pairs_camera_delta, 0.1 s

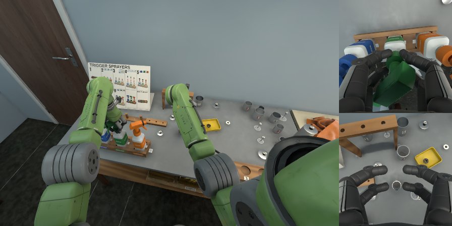R 84 -32 839, 21 15 97, 93 28 -25, 25, tips 18 -21 131, 18 20 131, -18 20 131, -18 -21 131. L -264 74 777, 0 67 74, 94 25 -22, 12, tips 19 14 145, 18 -14 145, -18 -14 145, -18 13 145. Base. Head -22 48. Camera 803, 0 -67 -74

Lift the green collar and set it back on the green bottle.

R: position x=+0 y=+0 z=+0 index index_x=+0 index_y=+0 index_z=+0 middle middle_x=+0 middle_y=+1 middle_z=+0 ring ring_x=+0 ring_y=+0 ring_z=+0 | L: position x=+1 y=-1 z=-2 rotation rx=+0.5 ry=-16.1 rz=-17.8 grip=-12 thumb thumb_x=+0 thumb_y=-10 thumb_z=-4 index index_x=+0 index_y=+15 index_z=-7 middle middle_x=+0 middle_y=+16 middle_z=-7 ring ring_x=+0 ring_y=-16 ring_z=-8 | base forward=+0 left=+0 turn_left=+0.0
